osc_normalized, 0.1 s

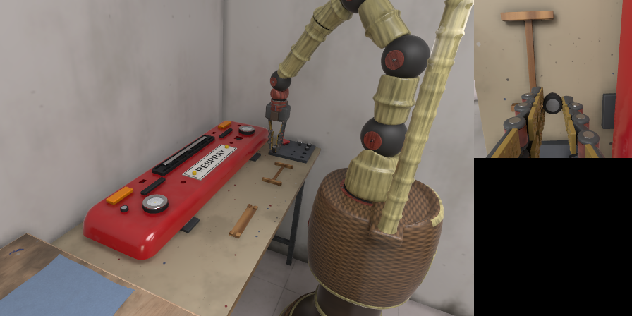R 430 -211 917, 0 -1 -100, 100 1 0, 21. Base. Camera 69 959 1471, 37 -81 -46, -90 -43 3

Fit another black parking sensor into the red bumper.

[0.058, 0.130, 0.029, 0.000, 0.000, 0.000, 1.00, 0.000, 0.000, 0.000]
